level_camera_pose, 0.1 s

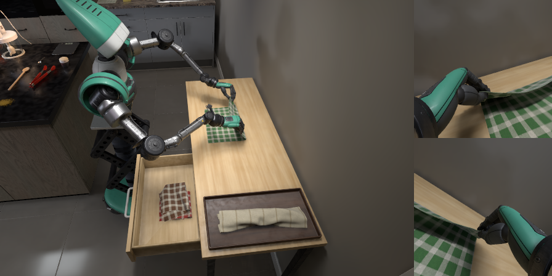R 180 929 1013, 46 88 13, 87 -48 10, 0, tips 13 42 124, 20 51 126, 2 47 125, -13 47 121, -28 49 109. L 159 930 1289, 42 77 -48, -90 43 -9, 0, tips 15 -43 124, 25 -50 126, 5 -50 126, -12 -46 122, -28 -49 109. Base. Camera 1863, 0 70 71, 100 0 0
R545732503546588513587452510000t500500500i500500500m500500500r500500500l500500500 L540732572542577452410543491000t500500500i500500500m500500500r500500500l500500500 B500500500

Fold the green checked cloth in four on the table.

R542734502550585513585448510000t504526488i499483492m502493496r500501500 L536735571545577454412546491000t503475488i495514494m500509495
